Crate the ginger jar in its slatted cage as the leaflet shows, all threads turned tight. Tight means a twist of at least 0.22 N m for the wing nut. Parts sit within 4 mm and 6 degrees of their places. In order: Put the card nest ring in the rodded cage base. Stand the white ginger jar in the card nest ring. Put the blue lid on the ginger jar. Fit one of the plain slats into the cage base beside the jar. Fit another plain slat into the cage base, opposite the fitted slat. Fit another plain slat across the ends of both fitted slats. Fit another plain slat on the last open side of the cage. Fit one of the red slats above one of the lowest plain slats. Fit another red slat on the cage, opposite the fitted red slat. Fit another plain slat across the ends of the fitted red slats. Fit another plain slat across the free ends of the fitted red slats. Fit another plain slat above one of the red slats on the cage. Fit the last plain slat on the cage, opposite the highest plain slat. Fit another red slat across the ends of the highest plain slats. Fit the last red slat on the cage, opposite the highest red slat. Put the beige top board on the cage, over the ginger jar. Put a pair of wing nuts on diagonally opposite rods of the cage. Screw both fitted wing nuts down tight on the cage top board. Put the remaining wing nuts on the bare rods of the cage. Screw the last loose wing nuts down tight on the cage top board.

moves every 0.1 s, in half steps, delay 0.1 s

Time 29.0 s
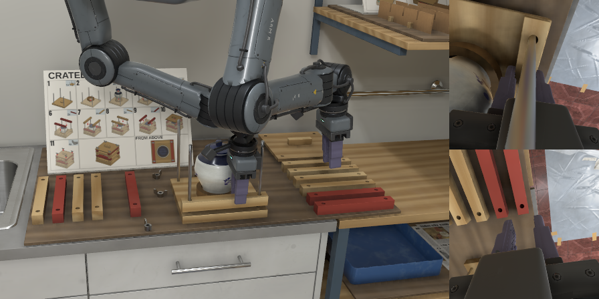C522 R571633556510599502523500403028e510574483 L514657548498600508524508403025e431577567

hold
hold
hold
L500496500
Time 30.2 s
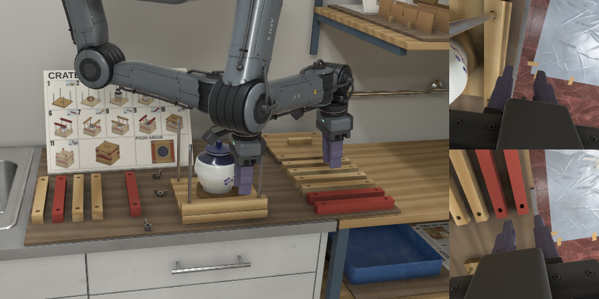C522 R571633556510599502523500403028e510574483 L515642533500600501524501403031e430578561

L436410535500500498500
L434412539500500498500
L426426546502500498500
L415444554502500498500e409494516
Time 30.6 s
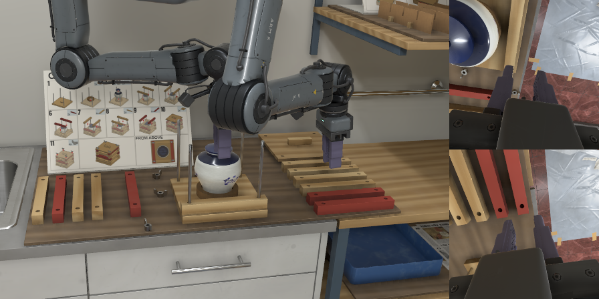C522 R571633556510599502523500403028e510574483 L501620539504600500524499403031e415579563

L405468559502500498500e395486515
L399490561502500498500e383478520
L399506563502500498500
L401514561502500498500
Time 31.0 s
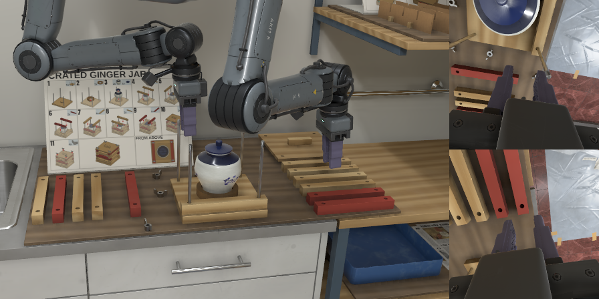C522 R571633556510599502523500403028e510574483 L480614552506600501524500403031e392576567

L405532557500500496500
L411552554500500496500
L417564550502500498500
L428564546502500498500
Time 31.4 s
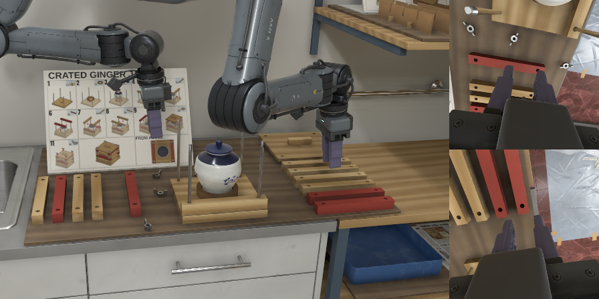C522 R571633556510599502523500403028e510574483 L459623565508600501524499403031e366565567

L444552537502500498500
L461534524
L479518515502500498500
L494506506
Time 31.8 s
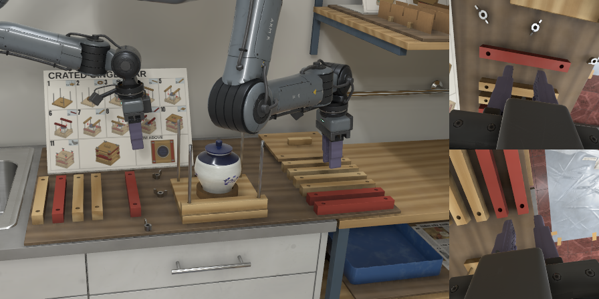C522 R571633556510599502523500403028e510574483 L448633572510599502524500403031e356556555

hold
hold
R505506522500500500508
R508512550500500502500
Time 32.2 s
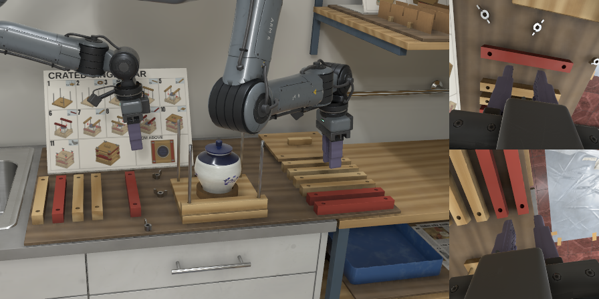C522 R571633556510599502523500403028e510574483 L447633572510599503523500403031e356556555

R514516579500500504500
R515520597500500504500
R519522607500500504500
R519522609498500504500
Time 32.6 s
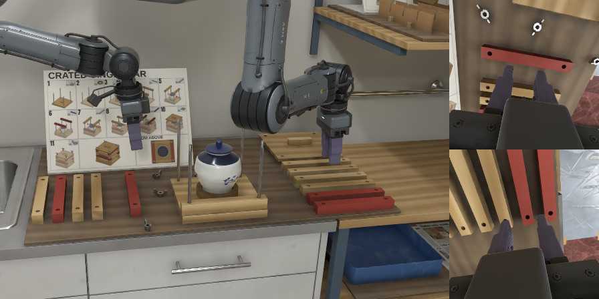C522 R574637572508600502523500403036e520578495 L447633572510599503524500403031e356556555

R517522611498500504500
R519524611500500504500
R519524609502500506500
R519522609500500506500
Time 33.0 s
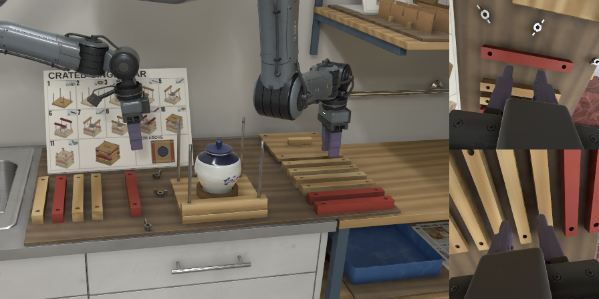C522 R579643599504600500523500403036e531578517 L447633572510599503524500403031e356556555

R517520605500500504500
R517520597500500502500
R512518577500500502500
R507510552
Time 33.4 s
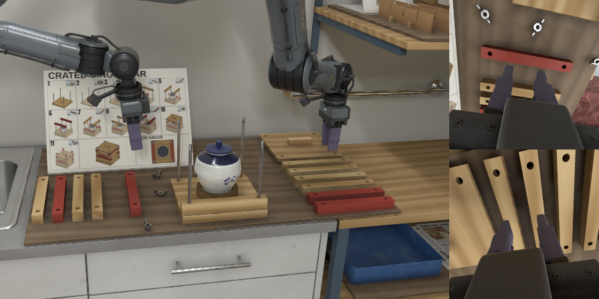C522 R582648622501600500523499403036e540571542 L447633572510599503524500403031e356556555

R503506524
hold
hold
hold
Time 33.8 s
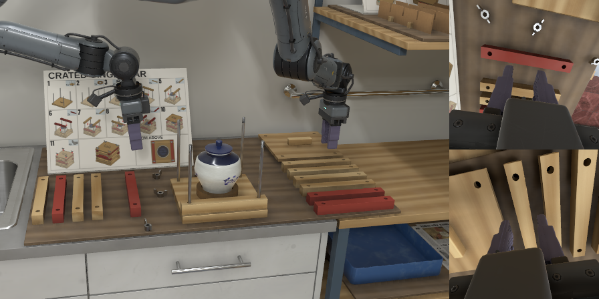C522 R583649627500600500523500403036e543566551 L447633572510599503524500403031e356556555

hold
hold
R502522502500500502500
R504542504
R504550504
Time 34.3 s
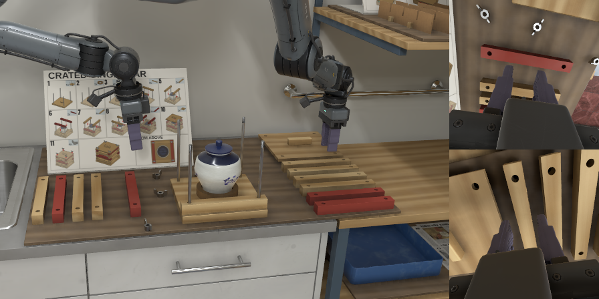C522 R583651627500600500523500403036e544565552 L447633572510599503524500403031e356556555

R502550502
R500544502
R500532502502498500464
R500516500
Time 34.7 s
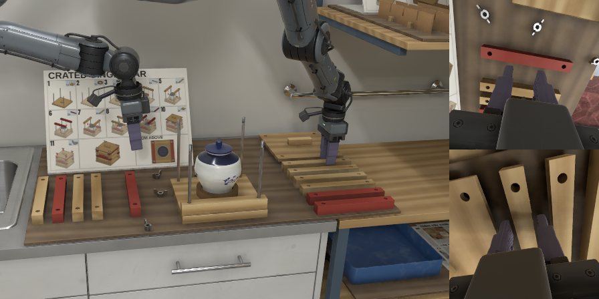C522 R583663628499600500523500403036e548558560 L447633572510599503524500403031e356556555

R500506498500500500500
hold
hold
hold
R500496500
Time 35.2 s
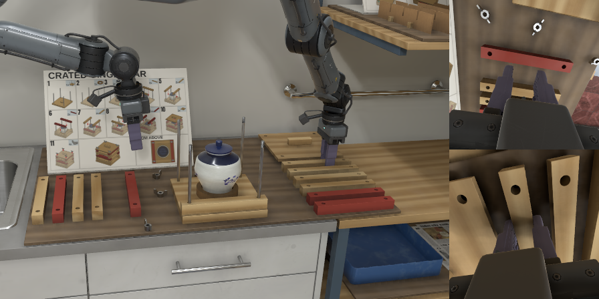C522 R584664627499600500524500403025e550555563 L447633572510599503524500403031e356556555

R500480500
R500462500
R496452494e477546447
R485446477
